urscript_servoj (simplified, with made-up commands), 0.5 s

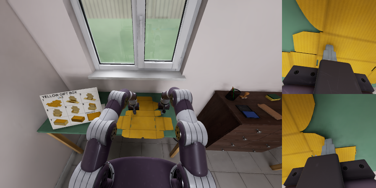R joints -1 55 13 71 -1 41 1, 556 -182 770, 0 0 -100, 1 -100 0, 0. L joints -11 57 17 65 4 41 9, 553 77 755, 0 -5 -100, 2 -100 5, 0. Torso joints 635. Base. Camera 24 1 1515, 72 2 -69, 3 -100 0
right: servoj([-0.0186, 0.9652, 0.2213, 1.2384, -0.0094, 0.7124, 0.0187])
right: rq_move(255)
left: servoj([-0.1988, 0.9925, 0.2891, 1.1292, 0.0784, 0.7187, 0.1560])
left: rq_move(255)
set_torso([0.635])
set_base([0.000, 0.000, 0.0000])

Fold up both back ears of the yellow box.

right: servoj([-0.0556, 0.9130, 0.2077, 1.2539, 0.1316, 0.7644, -0.0487])
left: servoj([-0.1992, 1.0062, 0.2899, 1.1206, 0.0866, 0.7132, 0.1505])
set_base([0.000, 0.000, 0.0002])
